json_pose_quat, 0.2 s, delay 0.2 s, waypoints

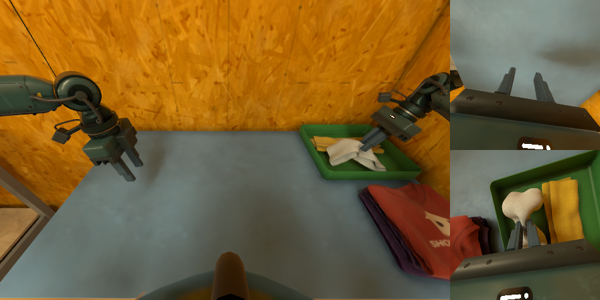R 563 -435 889, -1 45 -89, 100 0 -1, 10. L 419 243 914, 1 -14 -99, 100 -1 1, 39. Base. Camera 114 2 1245, 76 2 -65, 2 -100 0
{"right": {"position": [0.563, -0.435, 0.889], "rotation": [0.168, -0.688, -0.687, -0.163], "gripper": 0.010}, "left": {"position": [0.419, 0.243, 0.914], "rotation": [0.053, 0.708, 0.703, -0.049], "gripper": 0.039}, "base": [0.000, 0.000, 0.000]}

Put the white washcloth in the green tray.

{"right": {"position": [0.563, -0.429, 0.886], "rotation": [0.170, -0.687, -0.686, -0.166], "gripper": 0.005}, "left": {"rotation": [0.053, 0.706, 0.704, -0.049]}}
